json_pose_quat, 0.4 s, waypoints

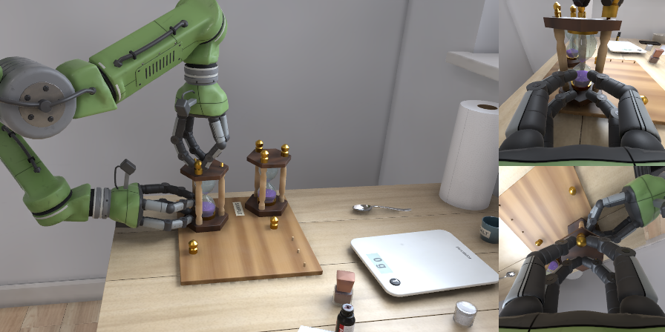R 468 77 158, 0 0 -100, -90 44 0, 11, tips 19 -14 146, 18 13 146, -18 5 145, -18 -5 145. L 437 86 49, 98 11 -16, 11 -99 1, 13, tips 18 15 146, 18 -15 146, -18 -16 146, -18 14 147. Base. Camera 414 -733 506, 16 90 -41, 99 -16 4
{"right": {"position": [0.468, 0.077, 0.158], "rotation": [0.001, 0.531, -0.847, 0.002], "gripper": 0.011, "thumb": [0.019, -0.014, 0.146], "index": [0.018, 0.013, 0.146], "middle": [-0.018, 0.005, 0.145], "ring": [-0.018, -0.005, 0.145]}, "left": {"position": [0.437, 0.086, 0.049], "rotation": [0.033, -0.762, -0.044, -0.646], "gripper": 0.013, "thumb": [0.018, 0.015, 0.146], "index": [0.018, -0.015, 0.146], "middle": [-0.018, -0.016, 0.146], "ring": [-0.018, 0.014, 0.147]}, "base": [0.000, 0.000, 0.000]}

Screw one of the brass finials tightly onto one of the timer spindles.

{"right": {"position": [0.479, 0.064, 0.157], "rotation": [-0.001, 0.103, -0.995, -0.001], "gripper": 0.000, "thumb": [0.019, -0.003, 0.141], "index": [0.018, -0.004, 0.139], "middle": [-0.018, -0.009, 0.138], "ring": [-0.018, 0.008, 0.138]}, "left": {"position": [0.435, 0.089, 0.040], "rotation": [0.033, -0.768, -0.045, -0.638], "gripper": 0.014, "index": [0.018, -0.015, 0.147], "middle": [-0.018, -0.017, 0.147], "ring": [-0.018, 0.017, 0.147]}}
